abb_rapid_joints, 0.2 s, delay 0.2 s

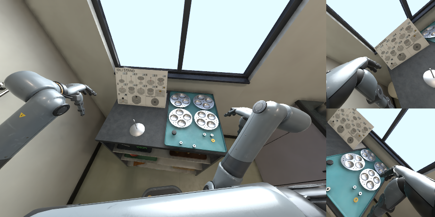R joints 2 -8 31 141 11 -107 -26, 387 -388 244, 0 0 -100, 100 0 0, 96, tips 17 -13 122, 29 106 123, 6 107 125, -18 107 121. L joints 2 68 1 136 47 -78 37, 511 319 339, 8 8 -99, -99 7 -8, 96, tips 17 13 122, 29 -106 123, 6 -107 125, -18 -107 121. Torso joints 825. Base. Head -5 50. Camera 127 -7 715, 64 -6 -77, -9 -100 0
T_ROB_R: MoveAbsJ [2.4,-8.2,30.9,140.9,11.2,-106.6,-26.2], vmax, fine, tool0;
T_ROB_R: g_MoveTo 96.0;
T_ROB_R: Set_thumb [16.8,-12.7,121.9];
T_ROB_R: Set_index [29.1,106.0,123.5];
T_ROB_R: Set_middle [5.6,107.0,124.6];
T_ROB_R: Set_ring [-18.0,106.8,121.1];
T_ROB_L: MoveAbsJ [2.0,67.9,0.7,135.6,46.7,-77.5,37.2], vmax, fine, tool0;
T_ROB_L: g_MoveTo 96.0;
T_ROB_L: Set_thumb [16.9,12.7,122.0];
T_ROB_L: Set_index [29.1,-106.0,123.5];
T_ROB_L: Set_middle [5.6,-107.0,124.6];
T_ROB_L: Set_ring [-18.0,-107.0,121.0];
Set_torso [825.0];
Set_base [0.0,0.0,0.0];
Set_head [-5.2,50.0];

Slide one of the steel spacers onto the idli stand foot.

T_ROB_L: MoveAbsJ [0.5,68.8,3.3,136.1,52.1,-79.8,41.3], vmax, fine, tool0;
T_ROB_L: Set_thumb [16.8,12.6,122.0];
T_ROB_L: Set_middle [5.6,-106.9,124.6];
Set_base [0.1,0.0,0.0];
